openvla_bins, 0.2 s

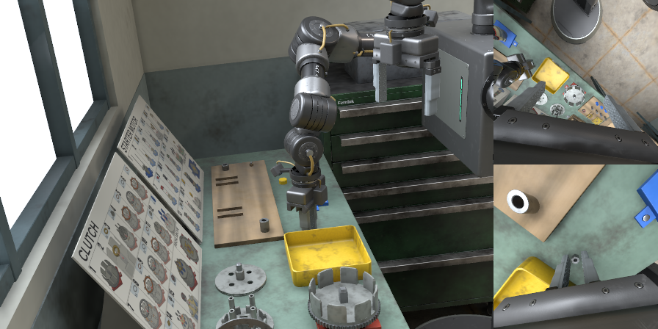R 145 151 1354, 10 92 38, 51 -38 77, 22. L 286 -114 1051, 10 92 39, 52 28 -80, 110. Base. Camera 1490, -10 -92 -39

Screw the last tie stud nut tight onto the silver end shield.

128 128 128 128 128 128 3 128 128 128 128 128 128 255 128 128 128
